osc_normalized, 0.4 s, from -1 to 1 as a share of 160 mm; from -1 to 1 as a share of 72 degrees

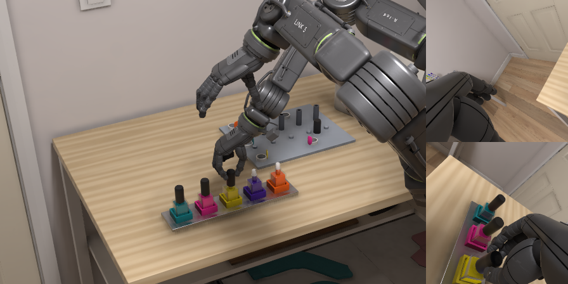R 536 -39 92, -2 -1 -100, 89 46 -2, 13, tips 11 26 104, 20 53 105, 4 51 106, -9 36 47, -18 35 42. L 433 216 412, 0 0 -100, -93 -38 0, 81, tips 13 10 103, 18 -89 104, 3 -90 105, -11 -90 102, -24 -88 86. Base. Camera 35 1256 993, 33 -80 -51, -93 -36 -4

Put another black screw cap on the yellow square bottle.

[0.002, 0.002, 0.006, 0.000, -0.007, -0.195, 0.67, -0.029, -0.090, 0.025, 0.009, 0.051, 0.014, -0.001, 0.047, 0.017, 0.000, 0.000, 0.000, 0.000, 0.000, 0.000, 0.001, 0.006, -0.002, 0.000, 0.000, 0.000, -1.00, 0.000, 0.000, 0.000, 0.000, 0.000, 0.000, 0.000, 0.000, 0.000, 0.000, 0.000, 0.000, 0.000, 0.000, 0.000, 0.000, 0.000, 0.000]
